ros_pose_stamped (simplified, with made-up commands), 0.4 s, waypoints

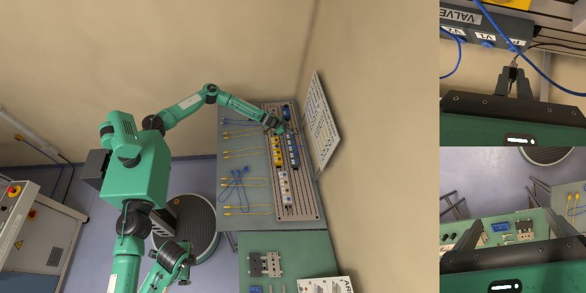R 298 -386 373, 0 0 -100, 0 100 0, 110. L 845 389 105, 78 -2 -63, 2 100 0, 14. Base. Camera 527 -484 1298, -10 55 -83, 99 0 -12
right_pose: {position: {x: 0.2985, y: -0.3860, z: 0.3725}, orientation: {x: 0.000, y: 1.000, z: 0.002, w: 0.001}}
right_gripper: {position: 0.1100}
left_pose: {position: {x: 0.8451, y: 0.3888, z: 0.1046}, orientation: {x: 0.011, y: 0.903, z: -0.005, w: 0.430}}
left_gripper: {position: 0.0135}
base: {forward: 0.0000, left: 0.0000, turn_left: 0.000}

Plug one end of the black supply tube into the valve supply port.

right_pose: {position: {x: 0.2984, y: -0.3853, z: 0.3730}, orientation: {x: 0.000, y: 1.000, z: 0.000, w: -0.001}}
left_pose: {position: {x: 0.8451, y: 0.3908, z: 0.1046}, orientation: {x: 0.011, y: 0.904, z: -0.002, w: 0.427}}
left_gripper: {position: 0.0003}
base: {forward: 0.0003, left: -0.0008, turn_left: 0.001}
